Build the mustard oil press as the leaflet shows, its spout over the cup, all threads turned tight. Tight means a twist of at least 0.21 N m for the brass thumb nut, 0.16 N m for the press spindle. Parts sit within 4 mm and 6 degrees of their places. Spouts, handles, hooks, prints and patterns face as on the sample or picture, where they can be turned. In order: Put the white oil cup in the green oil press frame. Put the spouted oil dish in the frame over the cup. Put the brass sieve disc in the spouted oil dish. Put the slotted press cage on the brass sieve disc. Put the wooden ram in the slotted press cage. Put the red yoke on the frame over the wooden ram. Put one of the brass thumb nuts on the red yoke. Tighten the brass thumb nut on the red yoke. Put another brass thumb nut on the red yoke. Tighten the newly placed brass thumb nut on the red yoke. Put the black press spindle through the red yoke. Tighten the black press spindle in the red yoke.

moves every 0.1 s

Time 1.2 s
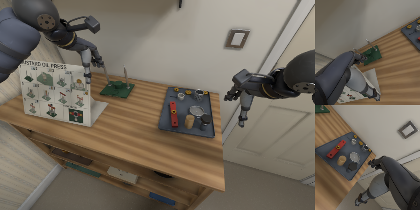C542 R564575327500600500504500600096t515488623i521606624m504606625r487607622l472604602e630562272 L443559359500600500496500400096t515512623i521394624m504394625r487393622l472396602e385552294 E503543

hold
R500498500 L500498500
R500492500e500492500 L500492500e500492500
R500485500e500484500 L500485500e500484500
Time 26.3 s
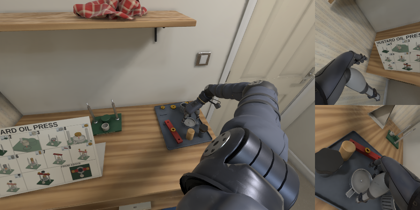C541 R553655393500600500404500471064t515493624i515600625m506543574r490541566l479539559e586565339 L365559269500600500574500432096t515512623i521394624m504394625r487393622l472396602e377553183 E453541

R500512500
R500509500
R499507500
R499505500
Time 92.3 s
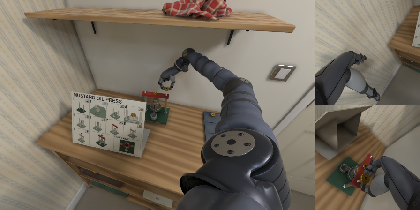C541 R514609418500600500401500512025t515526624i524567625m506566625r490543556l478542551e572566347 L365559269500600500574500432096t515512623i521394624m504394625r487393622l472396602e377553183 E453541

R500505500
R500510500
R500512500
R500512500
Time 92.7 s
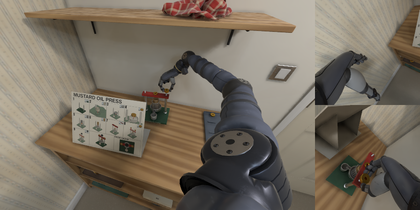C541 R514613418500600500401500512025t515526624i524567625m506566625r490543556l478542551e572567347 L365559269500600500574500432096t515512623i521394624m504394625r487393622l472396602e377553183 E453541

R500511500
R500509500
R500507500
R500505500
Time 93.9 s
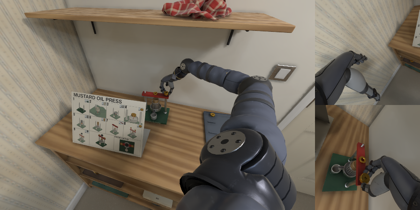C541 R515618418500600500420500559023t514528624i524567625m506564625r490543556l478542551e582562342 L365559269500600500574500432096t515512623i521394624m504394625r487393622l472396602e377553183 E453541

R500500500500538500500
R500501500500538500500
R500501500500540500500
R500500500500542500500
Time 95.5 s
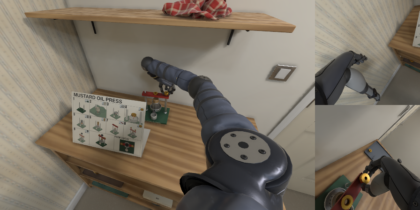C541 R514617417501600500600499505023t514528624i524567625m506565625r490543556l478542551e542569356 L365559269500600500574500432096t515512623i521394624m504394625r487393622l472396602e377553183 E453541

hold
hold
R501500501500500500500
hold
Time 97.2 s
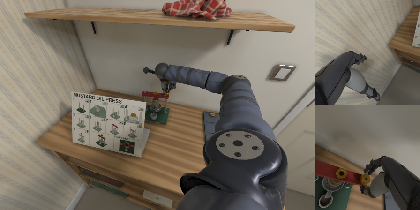C541 R514618417500600500534500594037t515521624i524572625m507573625r490541562l478540556e572564348 L365559269500600500574500432096t515512623i521394624m504394625r487393622l472396602e377553183 E453541

R500500500500448501500r500500502
R500499501500452501500l500500502
R501499501500457501500r500500502
R501500501500460501500r500500502l500500501
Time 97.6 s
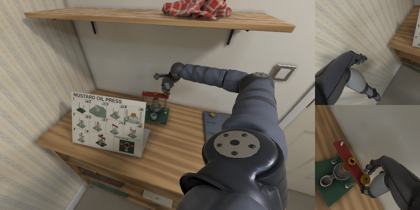C541 R514618417501600500464500593037t515521624i524572625m507573625r490541565l478539558e583558342 L365559269500600500574500432096t515512623i521394624m504394625r487393622l472396602e377553183 E453541

R500499501500463501500l501500501
R500499502500464501500
R500500501500463501500
R500500501500462500500
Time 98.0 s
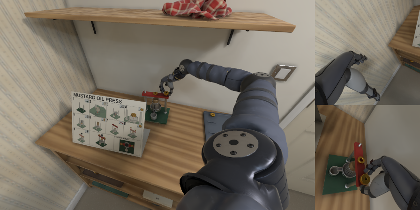C541 R514618417500600500421500562037t515521624i524572625m507573625r490541566l479539559e583559342 L365559269500600500574500432096t515512623i521394624m504394625r487393622l472396602e377553183 E453541

R500500500500461500500e481507512
R500500500500456500500
R499499500501452500500
R498500499500465501500
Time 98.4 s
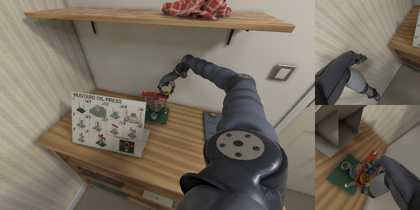C541 R514617418500600500400500504037t515521624i524572625m507573625r490541566l479539559e570563349 L365559269500600500574500432096t515512623i521394624m504394625r487393622l472396602e377553183 E453541

R499499499500484501500
hold
R502499499500500499500
hold
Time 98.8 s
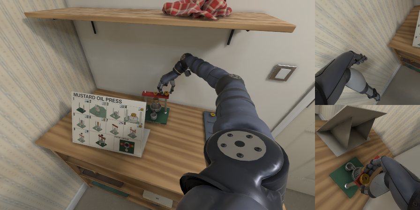C541 R514617417499600500401499490037t515521624i524572625m507573625r490541566l479539559e566565351 L365559269500600500574500432096t515512623i521394624m504394625r487393622l472396602e377553183 E453541

Rt500503500i499497500m500497500
Rt500505500i499495500m500495500
R500501500500501500500t500505500i500495500m500495500
R500500500t500505500i500495500m500495500
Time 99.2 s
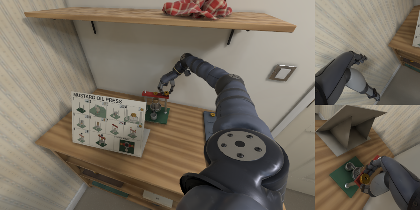C541 R514617417500600500400500491029t515524625i524568625m507568625r490541566l479539559e566565350 L365559269500600500574500432096t515512623i521394624m504394625r487393622l472396602e377553183 E453541

R500499500500501500500t500502500i500499500m500499500
R500500500500502500500t501512497i499494498m499495498r500500498l500500499
R500500500500504500500t502521493i499490497m499491496r500500497l500500497
R500500500500511500500t502525491i498488496m499489495
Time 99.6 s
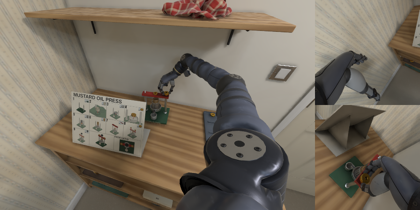C541 R514618417500600500400500494025t515527624i524567625m506566625r490541564l479539558e567565350 L365559269500600500574500432096t515512623i521394624m504394625r487393622l472396602e377553183 E453541

R500499500500519500500t502523492m500490496r500500497l501500497
R500499500501529500500t502524492i498486496m500490496r500500497
R500499500501537500500r500500497l501501498
R500499500500541500500m500490497r500500497l500500498
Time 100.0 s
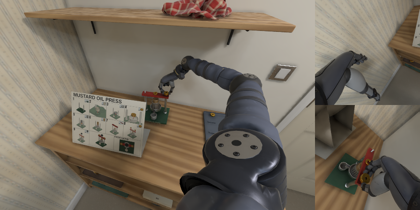C541 R514618417500600500403500526023t515528624i524566625m506565624r490540561l479539555e578561345 L365559269500600500574500432096t515512623i521394624m504394625r487393622l472396602e377553183 E453541

R500500501500540500500
R500500501500538500500t504524492r500501497l500500498
R500499500500537500500
R499500501500538500500t504523493i498488497
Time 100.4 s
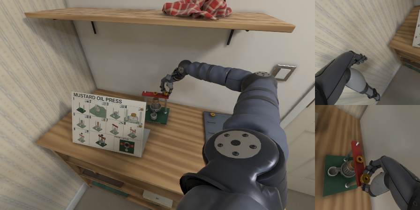C541 R514618417501600500432501574023t514528624i524566625m506565625r490541558l479540553e584558342 L365559269500600500574500432096t515512623i521394624m504394625r487393622l472396602e377553184 E453541

R499500501500540500500t504522493i498489497m500491497r499501499l500501499
R499499501500542500500t504521493m500492497r499501499
R500500501500547500500t504520494i498490497m500493497l500501499
R500500501500552500500t504518495i498492498m500494498r500501499l500501499e473511516
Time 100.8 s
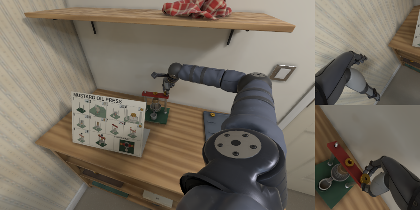C541 R514618417500600499484501599023t514527624i525565625m506565625r490542557l478541551e580560344 L365559269500600500574500432096t515512623i521394624m504394625r487393622l472396602e377553183 E453541

R499500501500556500500t504517495
R499500502500558499500r500501499
R500500502500558499500e448515520
R500500501500558499500
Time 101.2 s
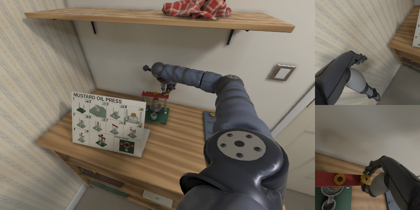C540 R514618418499600500568500573024t513526624i524565625m506565625r490543556l478542551e563566352 L365559269500600500574500432096t515512623i521394624m504394625r487393622l472396602e377553184 E453541

R500500501499558499500t506520495
R500500501499554500500t507521494i498492497e445505510
R500500500499535499500m499493497
R500500500499514499500
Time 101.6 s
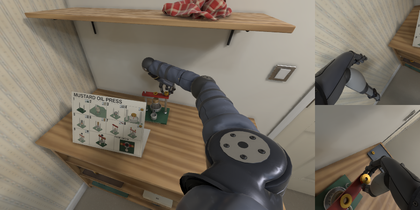C541 R514618417500600501599500512024t513527624i524565625m506566625r490543556l478542551e544569356 L365560269500600500574500432096t515512623i521394624m504394625r487393622l472396602e377553183 E453541

Rm500492497
Rt507523493i498489497m500491497
R501500500500500500500t507525491i498488496m500490496
hold
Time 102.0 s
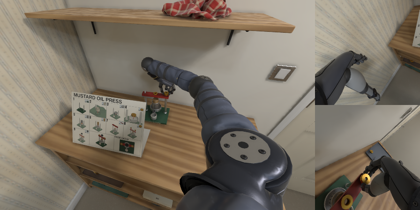C541 R514618417501600501600499509023t515527624i523566625m505565625r490543556l478542551e543569356 L365560269500600500574500432096t515512623i521394624m504394625r487393622l472396602e377553183 E453541

hold
R501500501
Rt504521494i499489497m500492497
Rt502509498i500495499m500497499
R501500501499498501500t500499500i500501500m500501500
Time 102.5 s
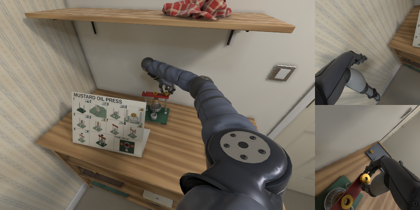C540 R514618417501600501600499509024t515527624i524566625m505565625r490543556l478542551e543569356 L365560269500600500574500432096t515512623i521394624m504394625r487393622l472396602e377553183 E453541

R501500501499494501500t500499500i499502500m500502500
R500500501499490500500t501498500i499503500m500503500
R500500501499475500500t501497500i500504500m500504500
R500500500499458500500t501496500i501504500m500505500r500499504l500499503
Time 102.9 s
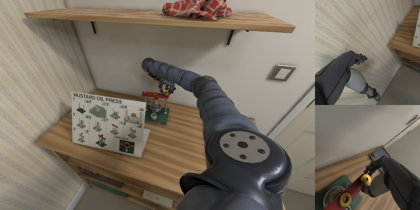C541 R514618418500600501596500528031t515524624i523569625m505569625r490543556l478542551e548569355 L365560269500600500574500432096t515512623i521394624m504394625r487393622l472396602e377553183 E453541

R502500499499448500500t500497500m501504500
R502500499500446500500i500502500r500498507l501498506
R501500499500446500500i500501500l500499503
R499500499499446500500r500501503
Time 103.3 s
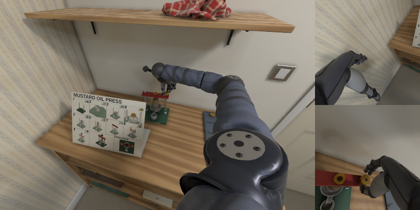C541 R514618418501600501557499582037t515521624i523572625m506573625r490541562l478540555e568565350 L365559269500600500574500432096t515512623i521394624m504394625r487393622l472396602e377553183 E453541

R499500500499446501500r500500502l500500502
R500500500499446501500r500500502
R501499500500451501500
R501499500500457501500r500499501l501500502
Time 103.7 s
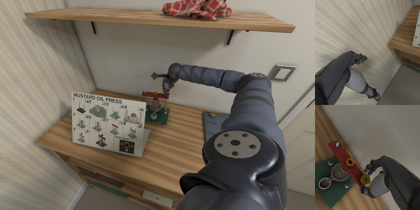C541 R514618417501600500482501598037t515521624i524572625m506573625r490541565l478540558e582559343 L365560269500600500574500432096t515512623i521394624m504394625r487393622l472396602e377553183 E453541

R500500501500461501500r500499501
R500500501500463501500
R500499501500464501500
R500499501500463501500
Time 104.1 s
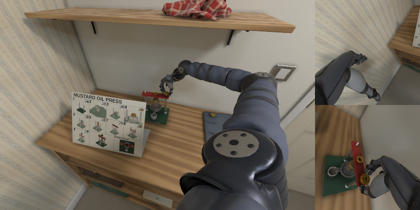C541 R514618417501600500427500569037t515521624i524572625m506573625r490540566l479540559e583558342 L365560269500600500574500432096t515512623i521394624m504394625r487393622l472396602e377553183 E453541

R500500500500462500500e485505511
R500500500500460500500
R499499500500458501500
R499501500500456500500
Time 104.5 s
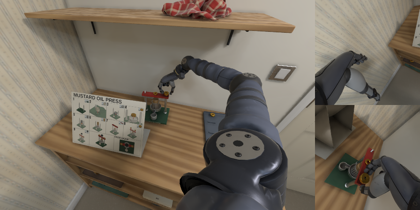C541 R514618418500600500402500518037t515521624i524572625m506573625r490540566l479540559e574562347 L365559269500600500574500432096t515512623i521394624m504394625r487393622l472396602e377553183 E453541

R499500500500457500500
R499500499500472500500
R499500499500489500500
R502500499
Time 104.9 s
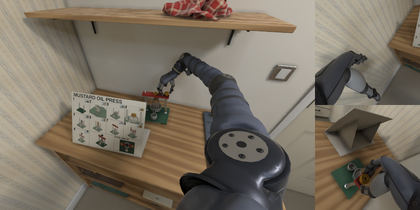C541 R514618417499600500403499478037t515521624i524572625m506573625r490540566l479540559e561565352 L365560269500600500574500432096t515512623i521394624m504394625r487393622l472396602e378553183 E453541

hold
R501500500500500499500
hold
Rt500505500i500496500m500495500
